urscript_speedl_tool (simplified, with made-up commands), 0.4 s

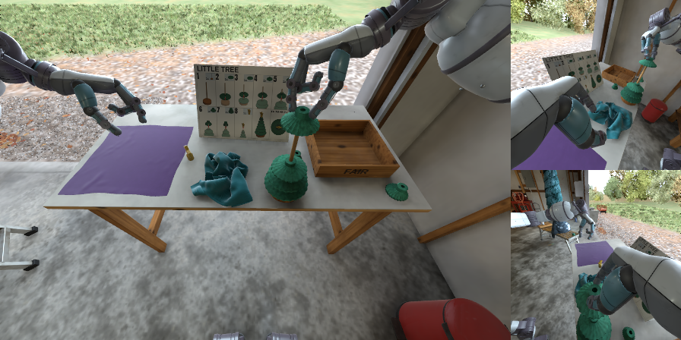R 111 227 365, -27 86 -42, -86 -2 51, 16, tips 22 33 153, 24 82 155, 9 56 79. L -355 305 410, 48 77 -42, -66 -1 -75, 31, tips 21 -22 153, 22 -94 155, 9 -54 93. Base. Head 0 52. Camera 564, 0 78 62, 100 0 0

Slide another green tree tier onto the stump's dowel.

right: speedl(in_tool([-0.054, -0.002, 0.094, 0.00, 0.00, 0.00]), a=5)
right: rq_move(255)
right: set_thumb([0.000, 0.000, 0.000])
right: set_index([0.000, 0.000, 0.000])
right: set_middle([0.000, 0.000, 0.000])
left: speedl(in_tool([0.000, 0.000, 0.000, 0.00, 0.00, 0.00]), a=5)
left: rq_move(188)
left: set_thumb([0.000, 0.000, 0.000])
left: set_index([0.000, 0.000, 0.000])
left: set_middle([0.000, 0.000, 0.000])
set_base([0.000, 0.000, 0.000])
set_head([0.00, 0.00])
